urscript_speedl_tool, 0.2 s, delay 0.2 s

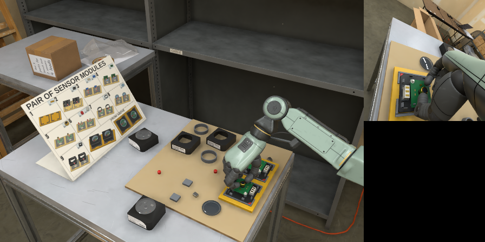R 159 785 758, -1 100 1, -87 0 -49, 10, tips 22 36 129, 23 77 130, 8 52 89, -14 48 79. Base. Camera 829, -2 58 82, 100 3 0

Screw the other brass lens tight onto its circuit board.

speedl(in_tool([-0.001, 0.005, -0.004, 0.01, -0.01, -0.39]), a=5)
rq_move(232)
set_thumb([0.000, 0.000, 0.000])
set_index([0.000, 0.000, 0.000])
set_middle([0.000, 0.000, 0.000])
set_ring([0.000, 0.000, 0.000])
set_base([0.000, 0.000, 0.00])
